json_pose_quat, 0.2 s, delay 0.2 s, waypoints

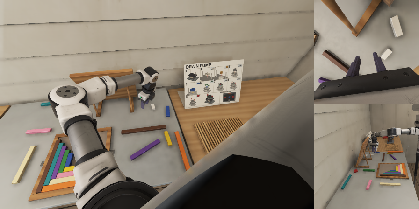R 726 -280 84, 13 15 -98, 46 -89 -7, 38. Base. Camera 236 -44 658, 57 -38 -73, -56 -83 0
{"arm": {"position": [0.726, -0.280, 0.084], "rotation": [0.058, -0.968, -0.231, -0.084], "gripper": 0.038}, "base": [0.000, 0.000, 0.000]}

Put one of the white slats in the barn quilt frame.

{"arm": {"position": [0.758, -0.323, 0.077], "rotation": [0.046, -0.956, -0.275, -0.090]}}
